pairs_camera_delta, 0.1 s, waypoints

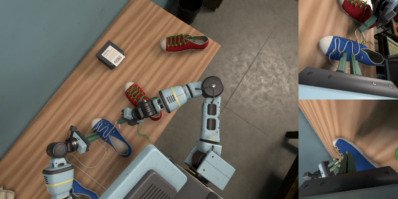R -155 119 1089, -73 35 59, 69 35 64, 1. L -280 192 1064, 63 -16 76, 71 52 -48, 12. Base. Camera 1175, 1 -19 -98

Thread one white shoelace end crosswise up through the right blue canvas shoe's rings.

R: position x=-11 y=-3 z=-3 rotation rx=-1.5 ry=-0.5 rz=+1.2 grip=-1 | L: position x=+29 y=-2 z=-19 rotation rx=+0.1 ry=-12.0 rz=-3.5 grip=+14 | base forward=+0 left=+0 turn_left=+0.0
